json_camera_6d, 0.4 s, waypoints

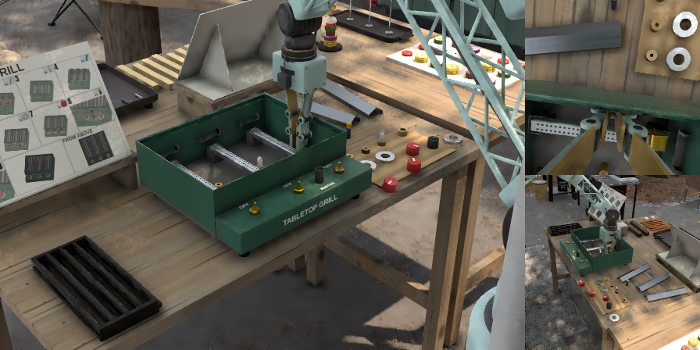R 95 -92 2022, 2 86 51, 65 38 -66, 11. Base. Camera 1043, -2 -86 -51
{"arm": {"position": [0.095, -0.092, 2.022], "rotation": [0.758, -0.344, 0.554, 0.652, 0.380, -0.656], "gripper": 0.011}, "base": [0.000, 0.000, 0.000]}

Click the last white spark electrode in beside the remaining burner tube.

{"arm": {"position": [0.095, -0.094, 2.022], "rotation": [0.758, -0.345, 0.553, 0.652, 0.382, -0.655], "gripper": 0.025}, "base": [0.000, 0.000, 0.000]}
